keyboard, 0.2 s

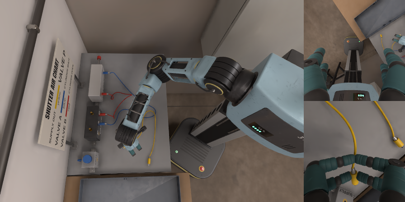R -45 924 132, 3 100 1, 61 -1 -80, 0, tips 19 -5 107, 19 6 108, -19 11 106, -19 -12 107. L 250 482 -127, 0 100 0, -83 0 56, 112, tips 19 66 131, 19 -66 131, -19 -66 131, -19 66 131. Base. Camera 1847, 6 93 36, 100 -6 0

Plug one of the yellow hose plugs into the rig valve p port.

R> a23 f4 w20 e15
